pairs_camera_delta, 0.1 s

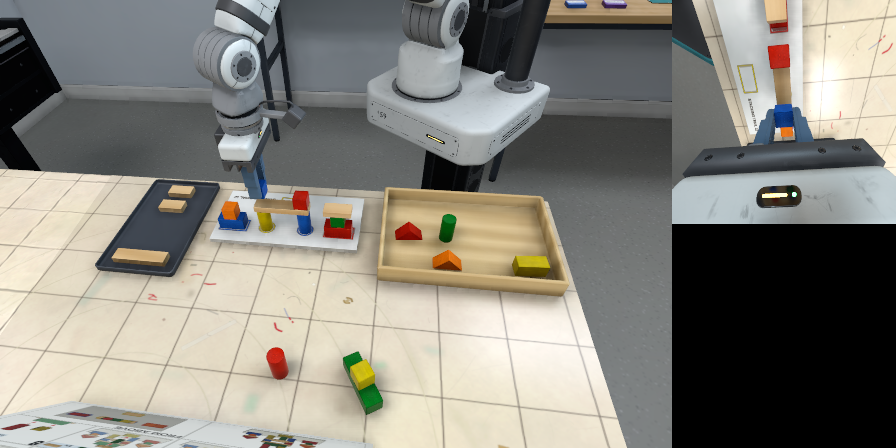R -137 -67 714, 5 70 71, -14 71 -69, 24. Base. Camera 566, -4 -71 -71

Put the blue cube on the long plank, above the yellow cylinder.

position x=+0 y=+7 z=+7 grip=-24 | base forward=+0 left=+0 turn_left=+0.0
